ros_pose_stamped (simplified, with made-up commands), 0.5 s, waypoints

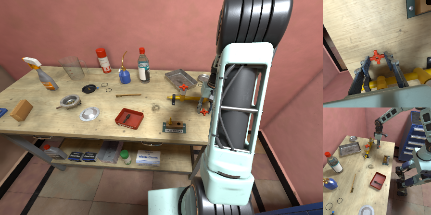R 484 -169 23, 0 1 -100, 16 99 1, 51. Camera -1 128 589, 68 -6 -73, -9 -100 0
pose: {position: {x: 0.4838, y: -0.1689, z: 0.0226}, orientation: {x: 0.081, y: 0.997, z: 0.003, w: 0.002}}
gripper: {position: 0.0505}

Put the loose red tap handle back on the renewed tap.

pose: {position: {x: 0.4910, y: -0.1706, z: 0.1099}, orientation: {x: 0.081, y: 0.997, z: 0.003, w: 0.002}}
gripper: {position: 0.0413}
